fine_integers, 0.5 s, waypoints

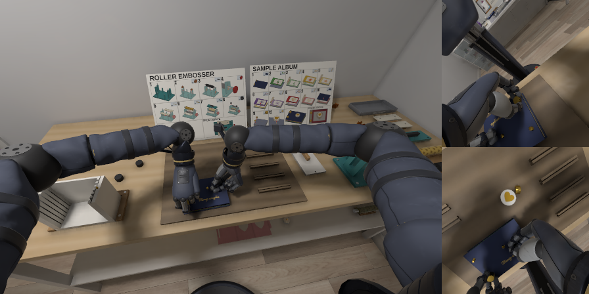R 446 -49 47, -22 68 -70, 21 -67 -72, 0, tips 16 41 124, 24 50 125, 5 46 123, -9 41 61, -21 40 55. L 412 53 48, -1 -1 -100, 100 -9 -1, 12, tips 14 -33 125, 24 -58 125, 6 -62 125, -11 -43 56, -22 -42 51. Base. Head -10 46. Camera 130 -14 574, 69 -12 -72, -17 -98 0
44638,-4890,4731,-23204,-3590,1548,0,1601,4066,12383,2379,5013,12503,524,4594,12272,-944,4083,6054,-2110,4017,5461,41168,5319,4807,23205,21147,-211,1214,1446,-3257,12450,2398,-5789,12498,561,-6154,12523,-1053,-4326,5591,-2209,-4155,5115,0,0,0,-1754,7988

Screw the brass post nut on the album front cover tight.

44589,-4908,4511,-23171,-3592,1563,0,1590,4409,12335,2262,4809,12455,569,5021,12469,-955,4108,6055,-2077,4016,5446,41211,5225,4812,27198,15788,-24,1908,1406,-2842,12466,2409,-6165,12472,560,-6604,12520,-1073,-4352,5553,-2157,-4165,5180,-2,-1,-1,-1757,7987
